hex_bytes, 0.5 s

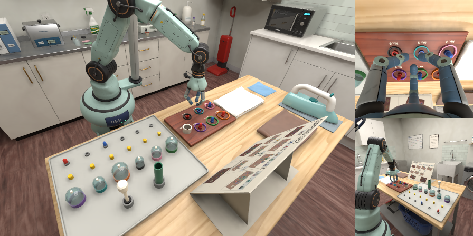R 112 500 718, 2 100 1, 99 -2 12, 23, tips 0 -20 146, 17 9 145, -16 9 145. Base. Camera 588, 2 65 76, 100 -4 0

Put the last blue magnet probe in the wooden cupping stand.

58327F7E8800800800CFE8007CD8198538368227A2840822800800800
